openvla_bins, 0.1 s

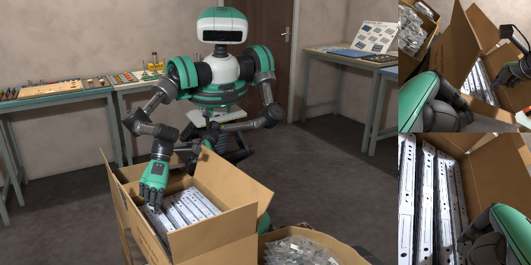R -125 221 975, -15 92 37, -9 36 -93, 0, tips 15 46 123, 16 59 127, 6 44 68, -10 41 61, -21 40 55. L -40 110 1157, -79 46 -41, -59 -39 70, 0, tips 15 -43 124, 17 -52 126, 7 -45 63, -10 -43 56, -22 -42 51. Base. Camera 1483, -5 -92 -40

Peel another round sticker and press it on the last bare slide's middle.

128 128 128 128 128 128 0 128 128 128 128 129 129 128 128 128 128 128 128 128 128 128 128 128 128 128 128 128 0 128 128 128 128 128 128 128 128 128 128 128 128 128 128 128 128 128 128
